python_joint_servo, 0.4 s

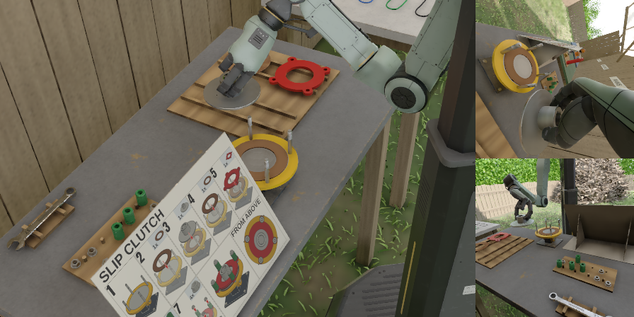R joints -52 9 117 42 -96 -96, 277 477 209, 28 51 -81, -88 48 -1, 44, tips 22 24 149, 31 88 150, 8 87 149, -13 52 67. Torso joints 736. Base. Camera -979 540 1149, 72 -3 -69, -11 -99 -6
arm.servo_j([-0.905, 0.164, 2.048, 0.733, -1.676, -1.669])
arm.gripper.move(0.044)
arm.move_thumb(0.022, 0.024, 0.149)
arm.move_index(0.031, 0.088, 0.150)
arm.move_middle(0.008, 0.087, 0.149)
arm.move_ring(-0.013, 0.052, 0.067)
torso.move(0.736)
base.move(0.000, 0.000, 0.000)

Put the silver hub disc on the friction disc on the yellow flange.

arm.servo_j([-1.016, 0.111, 2.161, 0.853, -1.850, -1.726])
arm.gripper.move(0.030)
arm.move_thumb(0.023, 0.070, 0.132)
arm.move_index(0.028, 0.063, 0.143)
arm.move_middle(0.007, 0.066, 0.142)
